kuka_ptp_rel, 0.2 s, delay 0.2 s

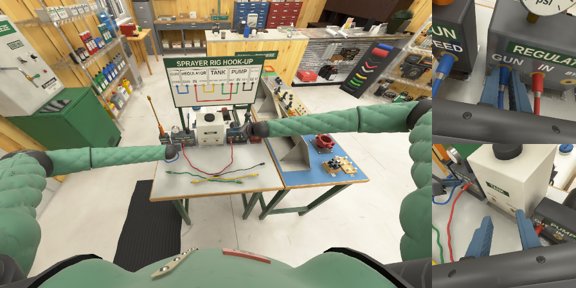R joints 87 50 -118 110 10 -13 -107, 786 -118 228, 53 65 -54, 77 -63 0, 34. L joints 61 48 -100 99 -1 -54 -81, 834 271 60, 80 6 -59, 7 -100 0, 15. Torso joints 928. Base. Head -1 48. Camera 145 -2 835, 66 -2 -75, -2 -100 0

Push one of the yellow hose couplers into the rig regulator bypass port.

R: PTP_REL {A1 -0.37, A2 -1.67, A3 -1.33, A4 0.71, A5 -1.41, A6 1.75, A7 -1.18}
L: PTP_REL {A1 0.33, A2 0.50, A3 0.07, A4 1.23, A5 0.41, A6 -0.69, A7 -0.37}
L: GRIP(33.6)
